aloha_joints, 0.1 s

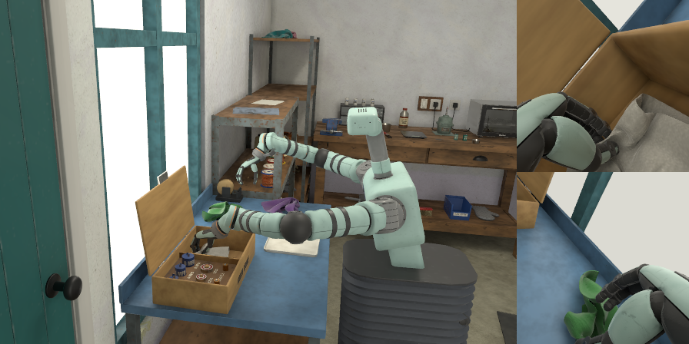R joints 80 71 -40 89 114 -83 44, 635 -240 162, -9 24 -97, 94 34 0, 44, tips 12 11 105, 18 67 105, 3 67 106. L joints 95 61 -83 86 67 -53 75, 712 203 29, 17 -2 -98, -98 10 -17, 0, tips 14 -37 102, 18 -48 104, 4 -50 104. Torso joints 130. Base. Camera 291 1589 758, 16 -95 -28, -98 -17 3
[1.662, 1.066, -1.456, 1.507, 1.162, -0.923, 1.315, 0.00, 0.014, -0.037, 0.102, 0.018, -0.048, 0.104, 0.004, -0.050, 0.104, 1.404, 1.231, -0.691, 1.548, 1.985, -1.445, 0.765, 0.54, 0.012, 0.011, 0.105, 0.018, 0.067, 0.105, 0.003, 0.067, 0.106, 0.130, 0.000, 0.000, 0.000]

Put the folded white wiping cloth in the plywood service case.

[1.651, 1.067, -1.452, 1.510, 1.127, -0.912, 1.331, 0.00, 0.016, -0.054, 0.094, 0.017, -0.036, 0.099, 0.004, -0.045, 0.102, 1.405, 1.231, -0.691, 1.547, 1.985, -1.446, 0.766, 0.55, 0.012, 0.011, 0.105, 0.018, 0.067, 0.105, 0.003, 0.067, 0.106, 0.130, 0.000, 0.000, 0.000]
